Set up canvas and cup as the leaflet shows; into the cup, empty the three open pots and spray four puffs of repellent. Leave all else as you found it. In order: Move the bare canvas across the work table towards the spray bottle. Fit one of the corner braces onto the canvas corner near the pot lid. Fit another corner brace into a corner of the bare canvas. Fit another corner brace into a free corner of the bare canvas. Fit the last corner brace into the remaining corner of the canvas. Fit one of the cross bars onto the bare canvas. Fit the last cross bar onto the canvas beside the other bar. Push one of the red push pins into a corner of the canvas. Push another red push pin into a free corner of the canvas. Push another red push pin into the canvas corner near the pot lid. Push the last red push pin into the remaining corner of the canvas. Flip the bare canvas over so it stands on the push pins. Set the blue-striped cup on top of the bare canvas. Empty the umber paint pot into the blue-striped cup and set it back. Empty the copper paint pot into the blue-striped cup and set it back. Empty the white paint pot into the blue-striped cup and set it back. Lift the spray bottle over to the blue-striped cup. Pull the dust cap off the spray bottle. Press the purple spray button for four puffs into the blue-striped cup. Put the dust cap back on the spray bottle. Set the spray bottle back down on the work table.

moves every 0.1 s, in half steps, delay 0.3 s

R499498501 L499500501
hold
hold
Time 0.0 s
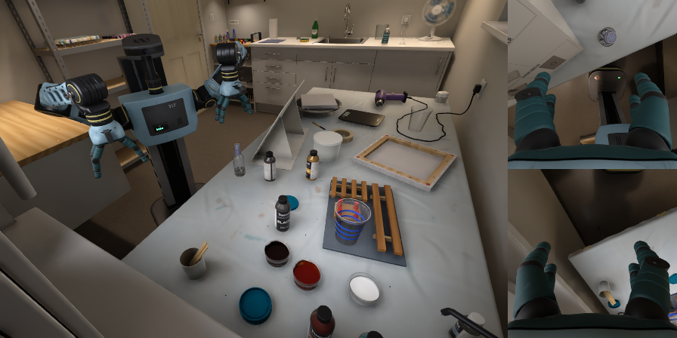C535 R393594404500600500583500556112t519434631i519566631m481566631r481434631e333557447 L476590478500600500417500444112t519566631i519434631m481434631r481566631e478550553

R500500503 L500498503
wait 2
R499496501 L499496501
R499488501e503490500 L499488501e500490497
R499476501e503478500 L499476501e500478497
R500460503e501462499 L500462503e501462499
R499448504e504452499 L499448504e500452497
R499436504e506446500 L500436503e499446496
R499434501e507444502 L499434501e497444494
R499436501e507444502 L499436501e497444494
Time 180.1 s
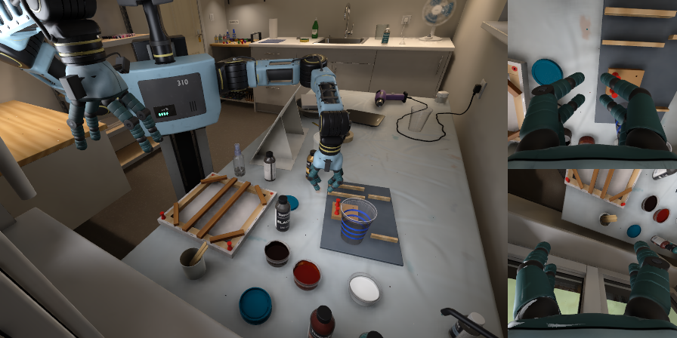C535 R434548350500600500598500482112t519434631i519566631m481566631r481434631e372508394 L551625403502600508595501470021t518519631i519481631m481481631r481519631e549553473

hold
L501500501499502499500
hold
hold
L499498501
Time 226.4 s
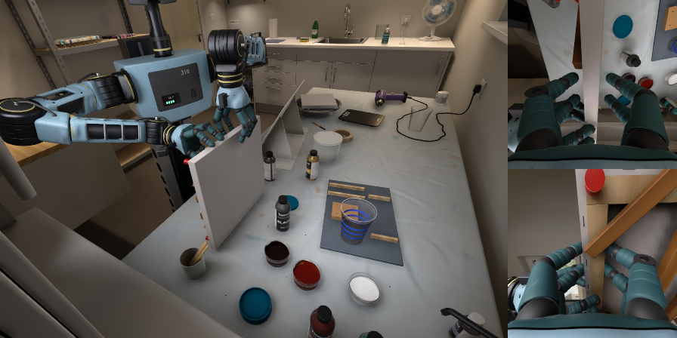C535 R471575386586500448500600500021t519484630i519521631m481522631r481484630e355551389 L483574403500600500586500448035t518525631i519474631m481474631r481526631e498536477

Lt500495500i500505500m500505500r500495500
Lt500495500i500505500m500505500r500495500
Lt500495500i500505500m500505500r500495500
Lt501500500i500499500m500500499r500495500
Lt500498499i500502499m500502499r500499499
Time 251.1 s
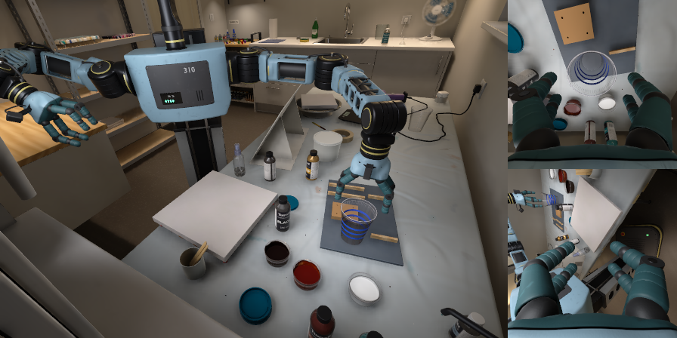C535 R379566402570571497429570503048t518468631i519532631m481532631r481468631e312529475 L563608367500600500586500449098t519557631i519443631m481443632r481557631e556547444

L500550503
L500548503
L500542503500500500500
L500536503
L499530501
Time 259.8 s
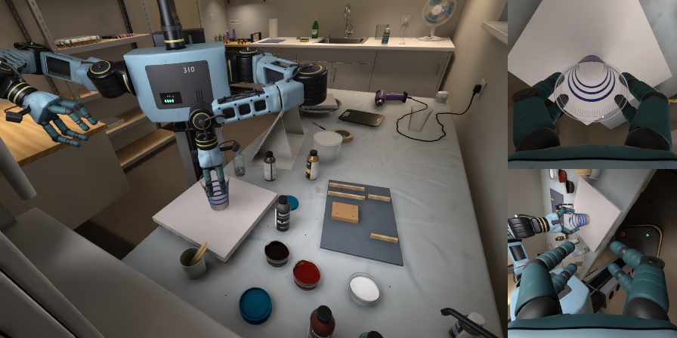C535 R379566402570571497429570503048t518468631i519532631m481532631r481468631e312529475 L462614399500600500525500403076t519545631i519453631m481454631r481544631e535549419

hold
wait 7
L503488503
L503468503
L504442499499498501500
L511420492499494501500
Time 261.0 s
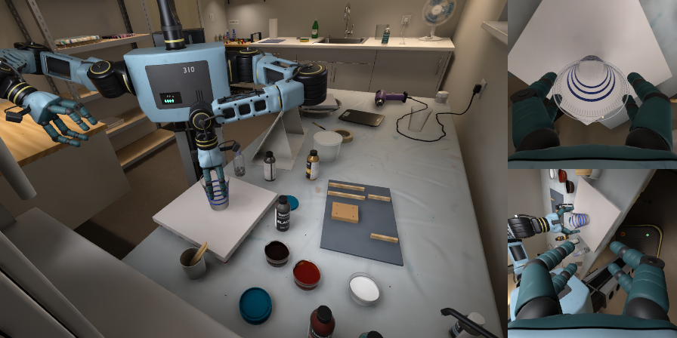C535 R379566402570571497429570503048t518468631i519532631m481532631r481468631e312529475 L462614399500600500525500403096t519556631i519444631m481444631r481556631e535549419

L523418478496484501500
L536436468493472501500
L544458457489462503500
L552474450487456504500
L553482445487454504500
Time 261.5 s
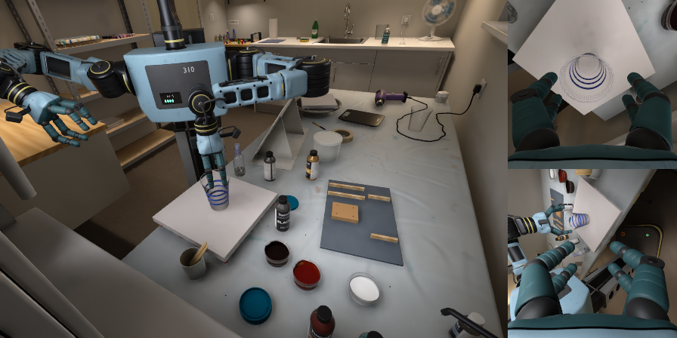C535 R379566402570571497429570503048t518468631i519532631m481532631r481468631e312529475 L464601397500600498530499405096t519556631i519444631m481444631r481556631e537544420

L556486446487454504500
L553488445487454504500e524494524
L550490448486454503500e517490520
L544494454486454503500
L540496458486454503500
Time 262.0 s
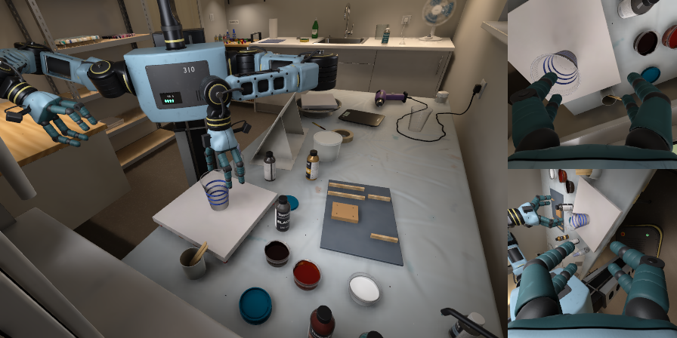C535 R379566402570571497429570503048t518468631i519532631m481532631r481468631e312529475 L475596386498599490558493419096t519556631i519444631m481444631r481556631e543542426

L533500462487454504500
L526502466487454504500
L522506471487454504500
L519508473487454504500
L517510475487454504500
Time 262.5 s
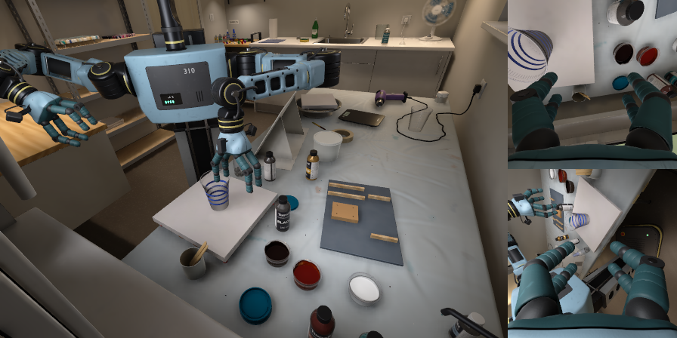C535 R379566402570571497429570503048t518468631i519532631m481532631r481468631e312530475 L483595376501598481581488443096t519556631i519444631m481444631r481556631e546541429

L517510475487454504500
L516510473487454504500
L516510473487454507500
L516510473487454507500
L517512475487454504500
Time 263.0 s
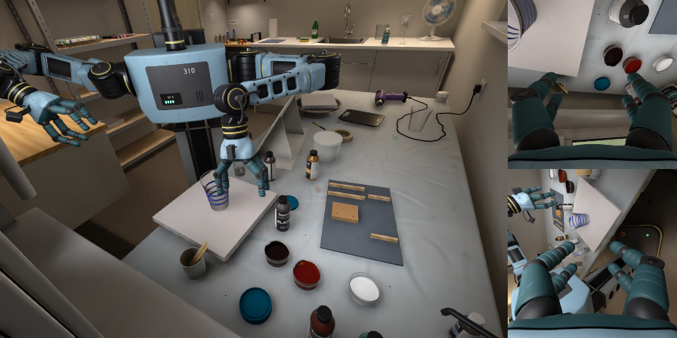C535 R379566402570571497429570503048t518468631i519532631m481532631r481468631e312530475 L487597370505596473596487474096t519556631i519444631m481444631r481556631e546543429

L519516476487454504500
L522524476487454504500e493508490
L524534476487454504500e494510491
L529542478490454504500
L531552478490454504500
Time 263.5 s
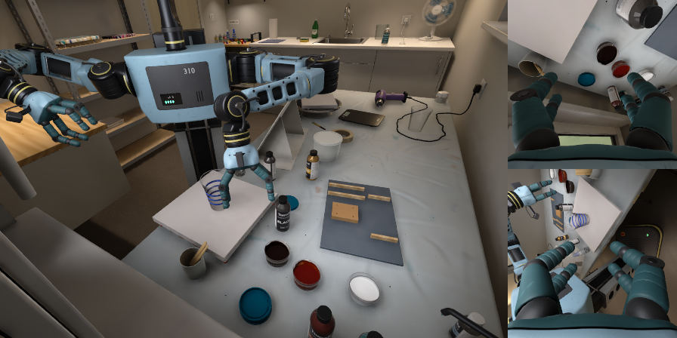C535 R379566402570571497429570503048t518468631i519532631m481532631r481468631e312530475 L490600364512594468599490508096t519556631i519444631m481444631r481556631e545544428

L536562479491454503500
L538570479491454503500
L540574481491452503500
L538572482490456501500
L534566483490460501500
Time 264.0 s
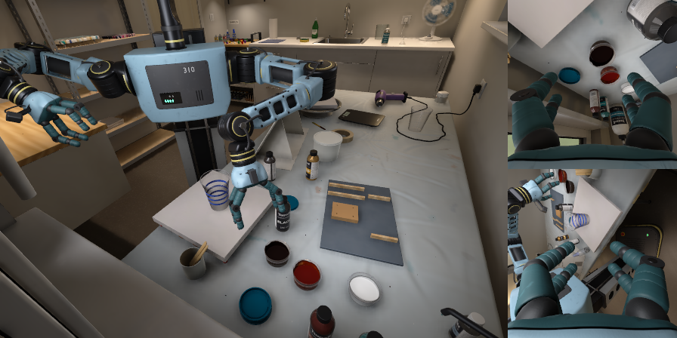C535 R379566402570571497429570503048t518468631i519532631m481532631r481468631e313529475 L496610358520592467591495541096t519556631i519444631m481444631r481556631e543548426

L528554486493468501500
L521538490494476503500
L514524495496484501500
hold
hold
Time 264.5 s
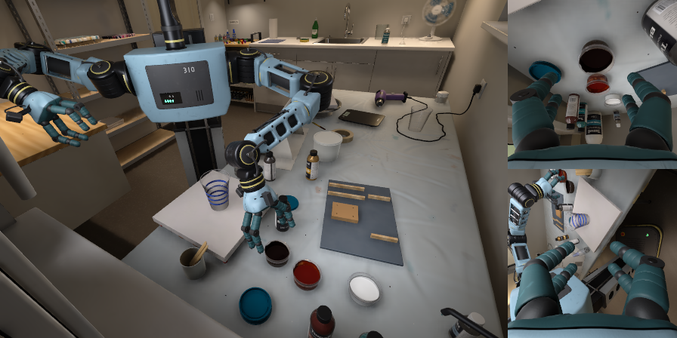C535 R379566402570571497429570503048t518468631i519532631m481532631r481468631e313529475 L504624354528591469575499566096t519556631i519444631m481444631r481556631e541555424

hold
hold
L503516503
L506536506e497510500
L508554506e494518500
L508560506e492520497
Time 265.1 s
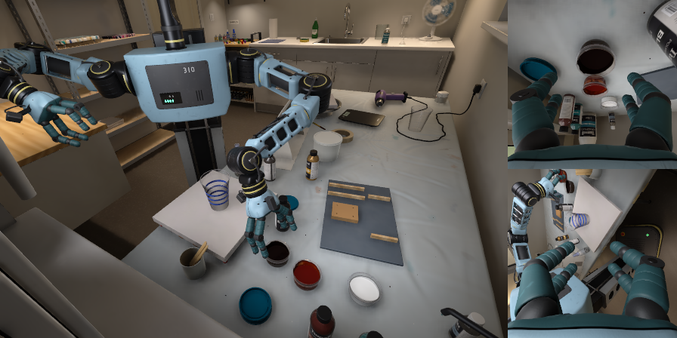C535 R379566402570571497429570503048t518468631i519532631m481532631r481468631e313529475 L505626354530591469572500570096t519556631i519444631m481444631r481556631e540557424

L507558504e489520494
L501552504e489518494
L500540503e489516494
L500532503e490514496
L501524501e493514498
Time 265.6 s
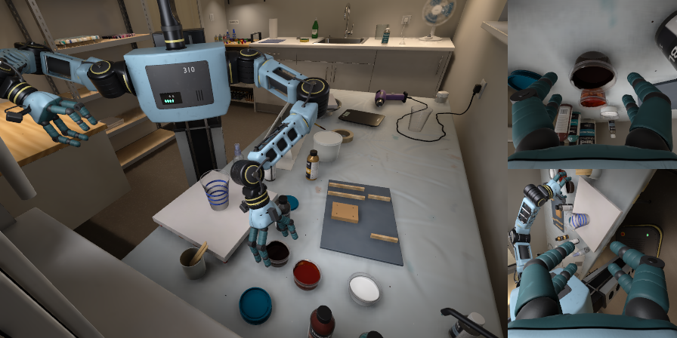C535 R379566402570571497429570503048t518468631i519532631m481532631r481468631e313529475 L506638354530591470572500570096t519556631i519444631m481444631r481556631e538561423

L501518501
L501510501
hold
hold
hold
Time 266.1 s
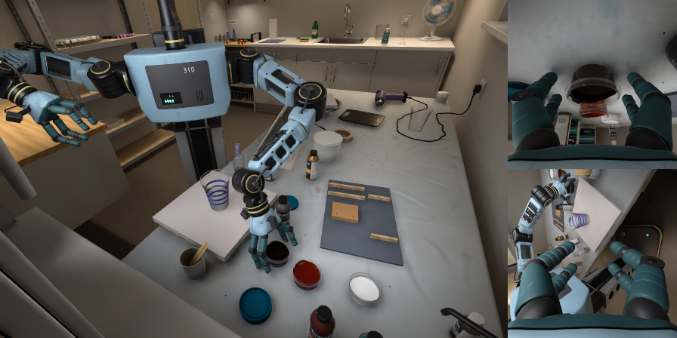C535 R379566402570571497429570503048t518468631i519532631m481532631r481468631e313529475 L506643354530591470572500570096t519556631i519444631m481444631r481556631e537563423

Lt500496500i500505500m500504500r500495500
hold
Lt500496500i500505500m500504500
Lt500496500i500505500m500504500r500495500
Lt500496500i500505500m500505500r500495500
Lt500496500i500505500r500495500
Lt500496500i500505500m500505500r500495500
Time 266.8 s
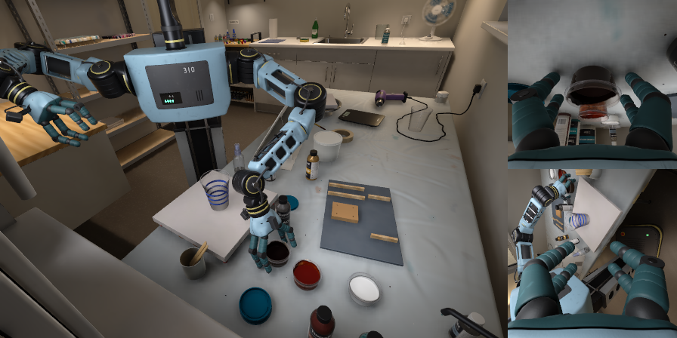C535 R379566402570571497429570503048t518468631i519532631m481532631r481468631e313529475 L506644354530591469572500570088t519552631i519448631m481447631r481551631e537563423

Lt500496500i500505500m500505500r500495500
Lt500496500i500505500m500505500r500495500
Lt500496500i500505500m500505500r500495500
Lt500496500i500505500m500505500r500495500
Lt500496500i500505500m500505500r500495500
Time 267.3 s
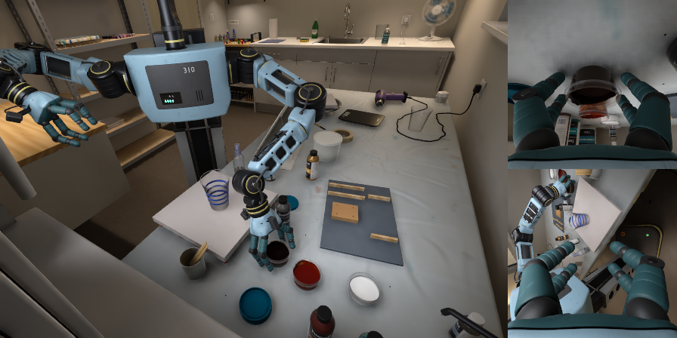C535 R379566402570571497429570503048t518468631i519532631m481532631r481468631e313529475 L506644354530591469572500570075t519546631i519455631m481454631r481545631e537563423

Lt500496500i500505500m500505500r500495500
Lt500496500i500505500m500505500r500495500
Lt500495500i500505500m500505500r500495500
Lt500495500i500505500m500505500r500495500
Lt500495500i500505500m500505500r500499500
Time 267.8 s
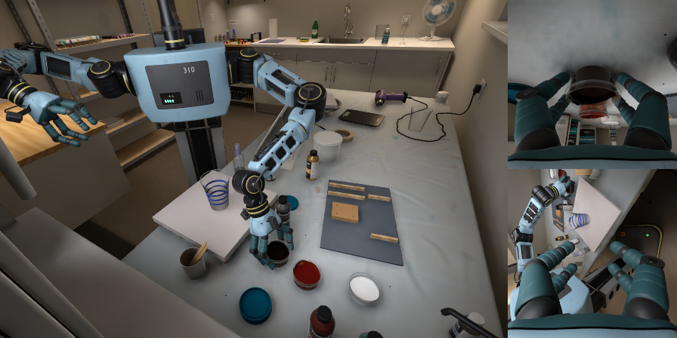C535 R379566402570571497429570503048t518468631i519532631m481532631r481468631e313529475 L506644354530591469572500570063t519541631i519462631m481460631r481538631e537563423

Lt500495500i500499500m500505500
Lt500499500i500501500m500501500r500499500
Lt500496499i500507499m500506499r500492499
Lt500494498i500513498m500511498r500487498
Lt500494499
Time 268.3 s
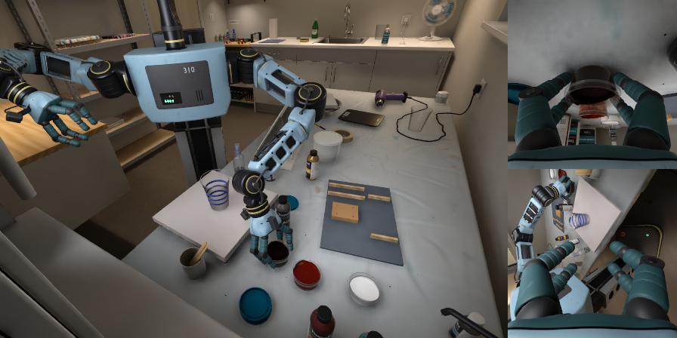C535 R379566402570571497429570503048t518468631i519532631m481532631r481468631e313529475 L506644354530591469572500570055t519535631i519464631m481465631r481536631e537563423

Li500511499r500490499
Li500510499
hold
hold
L500478503
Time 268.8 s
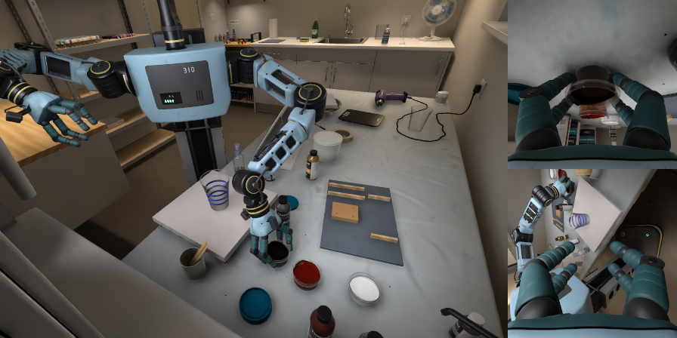C535 R379566402570571497429570503048t518468631i519532631m481532631r481468631e313529475 L506644354530591469572500570051t519534631i519467631m481466631r481533631e537563423

L500452503
L491418508
L479398518500500497500
L456396535502500493500
L434406550503500486500
L419416563503498483500e468470467
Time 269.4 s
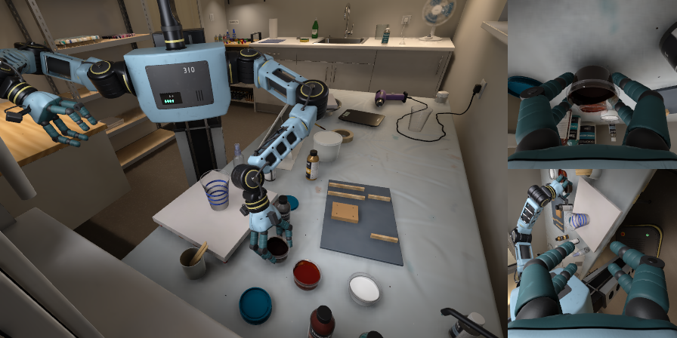C535 R379566402570571497429570503048t518468631i519532631m481532631r481468631e313529475 L506638355529591469572500570049t519533631i519468631m481467631r481533631e539561424

L411424570504498482500e459470461
L409428572503498483500
L409430575503500483500
L408436581502500487500e438460457
Re499502499 L410442588e434436458
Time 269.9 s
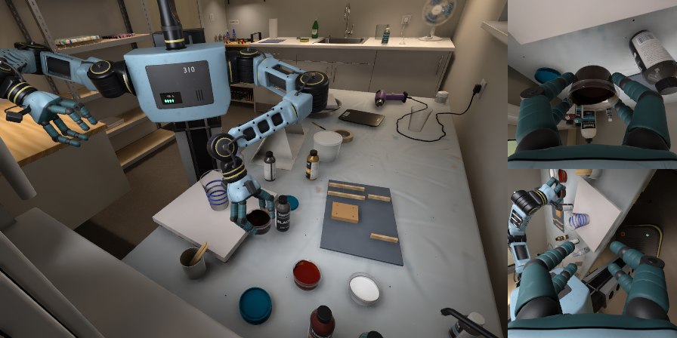C535 R379566402570571497429570503048t518468631i519532631m481532631r481468631e312529475 L493618364537588470571494570049t519533631i519468631m481467631r481532631e536554420

L414450595499500499500e433416465
L420458601499502504500e437410475
L422466607497502508500e435412482
L427472608497502511500e435420488
L432480600500498514500e441440491
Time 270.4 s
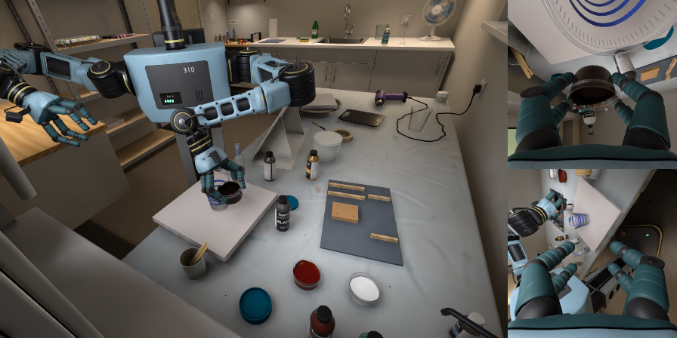C535 R379566402570571497429570503048t518468631i519532631m481532631r481468631e312529475 L475606381543585470571488570049t519533631i519468631m481468631r481532631e524544412

L440488587501498518500e455464494
L452496569503496520500e473486495
L467500549503496517500
L481502529503498511500
hold
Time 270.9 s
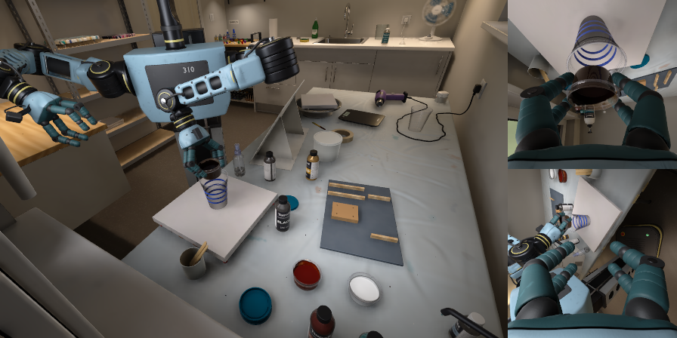C535 R379566402570571497429570503048t518468631i519532631m481532631r481468631e312529475 L458600403535588468572496569049t519533631i519468631m481468631r481532631e511529409

L498500507
hold
hold
hold
L499496504506500506500
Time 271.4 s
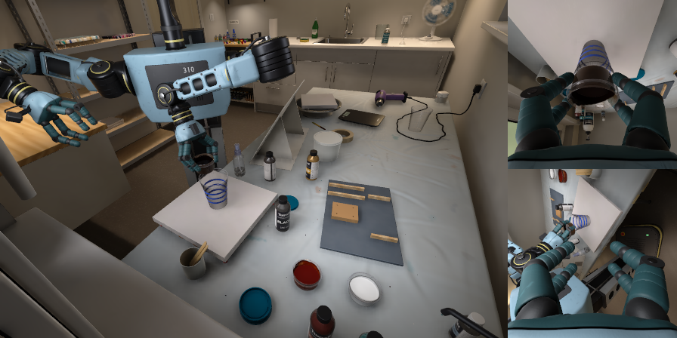C535 R379566402570571497429570503048t518468631i519532631m481532631r481468631e312529475 L455600407530590470571500570049t519533631i519468631m481468631r481532631e510529409

L498494507511500511500
L497490511521500521500
L497488514527500527500
L500486511531500531500
L501486507532500533500
L503486503532500533500
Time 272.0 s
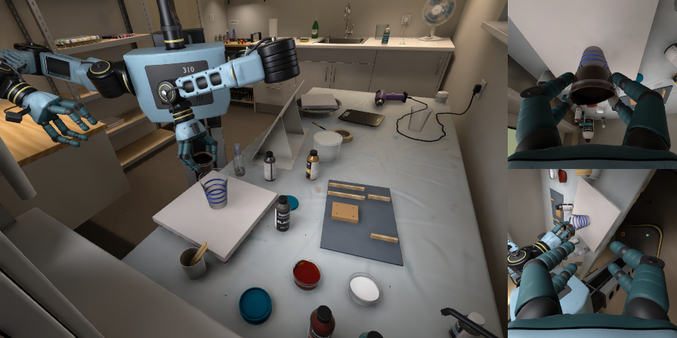C535 R379566402570571497429570503048t518468631i519532631m481532631r481468631e312529475 L454599409523594477571500570049t519533631i519468631m481468631r481532631e514530410

L503488500534500534500
L504490499534500534500t500492499i500511498m500511498r500489498
L506492497534498534500
L507492496532498533500
L507494496532500533500
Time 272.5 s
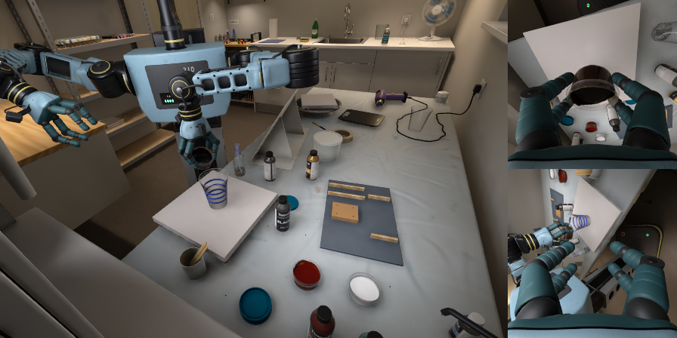C535 R379566402570571497429570503048t518468631i519532631m481532631r481468631e312529475 L453597410500600500572500570049t519533631i519468631m481468631r481532631e528536415

L509494494532500533500
L509496494532500533500
L510498493532500533500
L510500493532500533500
L511502492534500534500
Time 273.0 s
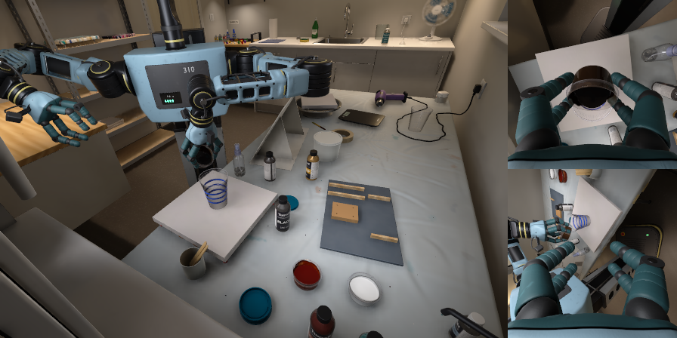C535 R379566402570571497429570503048t518468631i519532631m481532631r481468631e312529475 L454595409477594524571500570048t519532631i519468631m481468631r481531631e538544421

L511502492534500534500e515532519
L513504490534500534500
L513504490532500533500
L514506492532500533500
L514508492532500533500
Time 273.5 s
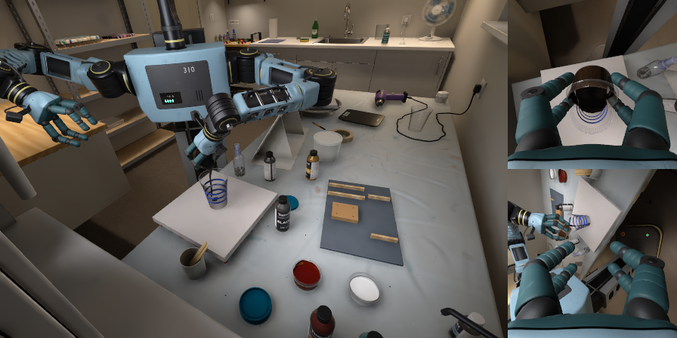C535 R379566402570571497429570503048t518468631i519532631m481532631r481468631e312529475 L455595408456578545571500570047t519532631i519468631m481468630r481531631e543552426

L514510489532500533500
L514510489532500533500
L514506489532500533500
L514504489532500533500
L514502489532500533500
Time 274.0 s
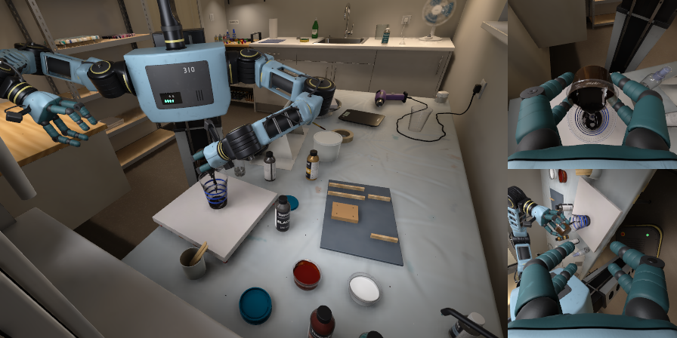C535 R379566402570571497429570503048t518468631i519532631m481532631r481468631e312529475 L458596406441553561571500570047t519532631i519468631m481468630r481531631e543560428

L514502489532500533500
L513502490532500533500
L513502490535500533500
L513504490535500533500
L513504490532500533500
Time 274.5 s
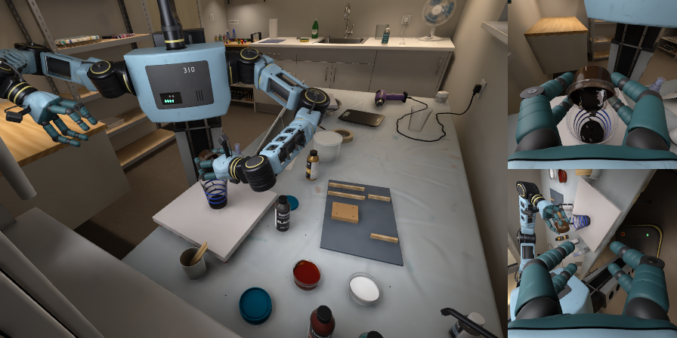C535 R379566402570571497429570503048t518468631i519532631m481532631r481468631e312529475 L460596403432522570571500570047t519532631i519468631m481468630r481531631e540569428

L510504493529500530500
L509504494525500526500e465546504
L506504497520500520500e470542507
L504502499514500514500
L503500500508500509500
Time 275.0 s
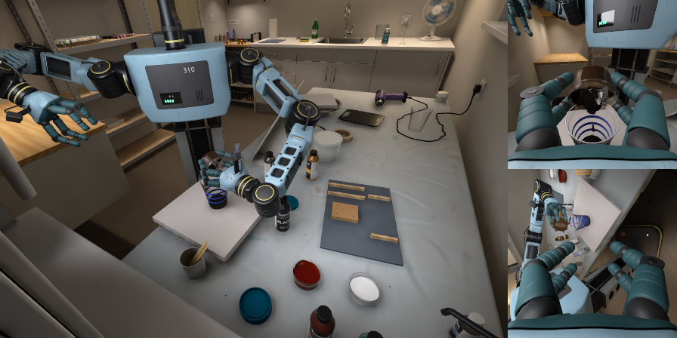C535 R379566402570571497429570503048t518468631i519532631m481532631r481468631e312529475 L463596401430489571571500570047t519532631i519468631m481468630r481531631e533577427

hold
hold
hold
hold
hold
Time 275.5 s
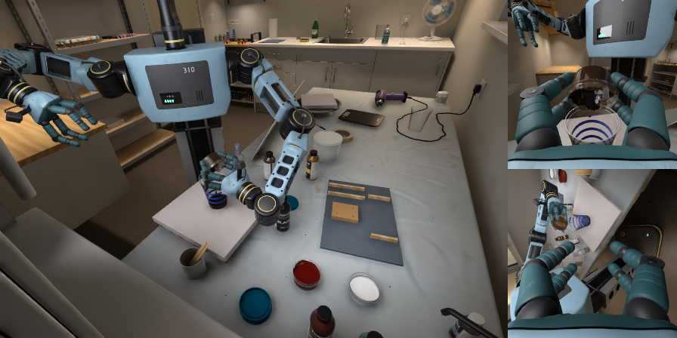C535 R379566402570571497429570503048t518468631i519532631m481532631r481468631e312529475 L463597400432478569571500570047t519532631i519468631m481468630r481531631e529583428

hold
hold
hold
hold
hold
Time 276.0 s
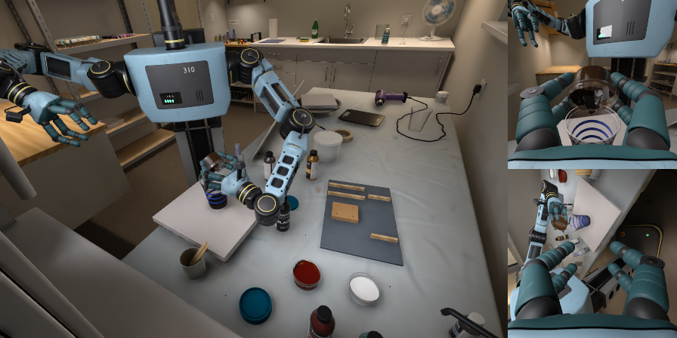C535 R379566402570571497429570503048t518468631i519532631m481532631r481468631e312529475 L463597400432478569571500570047t519532631i519468631m481468630r481531631e529583428

hold
hold
hold
hold
hold
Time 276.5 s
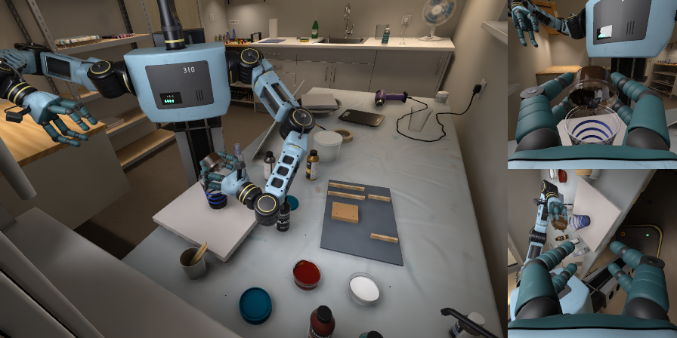C535 R379566402570571497429570503048t518468631i519532631m481532631r481468631e312529475 L463597400432478569571500570047t519532631i519468631m481468630r481531631e529583428

hold
hold
hold
hold
hold
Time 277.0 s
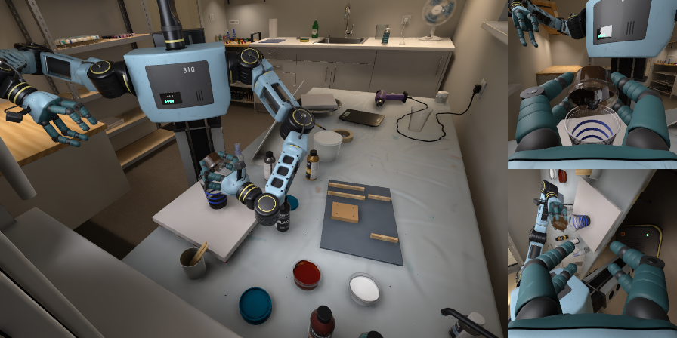C535 R379566402570571497429570503048t518468631i519532631m481532631r481468631e312529475 L463597400432478569571500570047t519532631i519468631m481468630r481531631e529583428

hold
hold
hold
hold
hold
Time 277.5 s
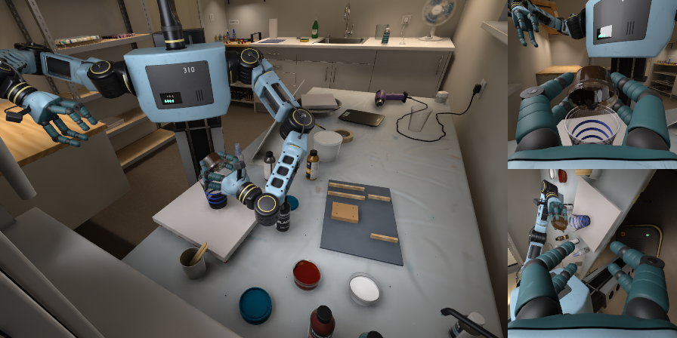C535 R379566402570571497429570503048t518468631i519532631m481532631r481468631e312529475 L463597400432478569571500570047t519532631i519468631m481468630r481531631e529583428

hold
hold
hold
hold
hold
